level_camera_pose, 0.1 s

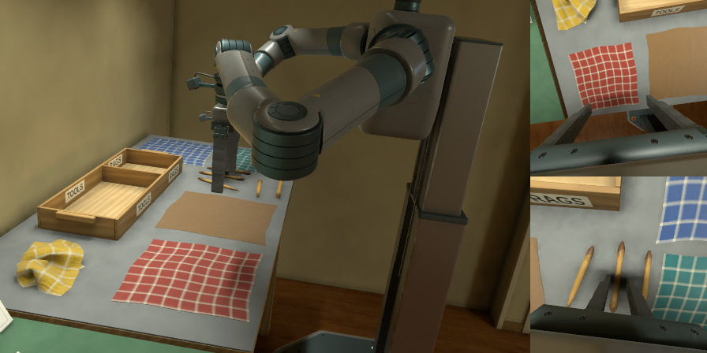R -89 592 1645, 0 100 0, 21 0 98, 36. L -52 376 1028, 0 100 0, 13 0 99, 128. Base. Camera 604, 3 34 94, 99 -10 0
R478648661500600500521500598036 L487594507500600500513500599128 B500500500

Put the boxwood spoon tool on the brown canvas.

R478648661500600500521500598000
